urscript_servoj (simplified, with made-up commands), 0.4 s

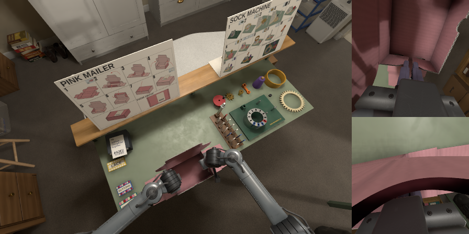R joints -1 21 -30 88 -54 -68 57, 311 -165 25, 0 0 -100, 44 -90 0, 7. L joints -10 13 -49 100 -8 -83 -5, 219 20 65, 0 -1 -100, -89 -46 0, 10. Torso joints 715. Base. Head 0 68. Camera 217 0 943, 37 0 -93, 0 -100 0
right: servoj([-0.0215, 0.3682, -0.5193, 1.5436, -0.9412, -1.1854, 1.0029])
right: rq_move(235)
left: servoj([-0.1811, 0.2312, -0.8581, 1.7535, -0.1346, -1.4566, -0.0834])
left: rq_move(227)
set_torso([0.715])
set_base([0.000, 0.000, 0.0000])
set_head([0.0004, 1.1871])

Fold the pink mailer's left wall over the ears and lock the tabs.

right: servoj([-0.0236, 0.3682, -0.5183, 1.5459, -0.9426, -1.1859, 1.0038])
right: rq_move(255)
left: servoj([-0.1937, 0.2426, -0.8585, 1.7876, -0.1301, -1.4741, -0.0762])
left: rq_move(219)
set_base([0.000, 0.000, -0.0001])
set_head([0.0015, 1.1873])
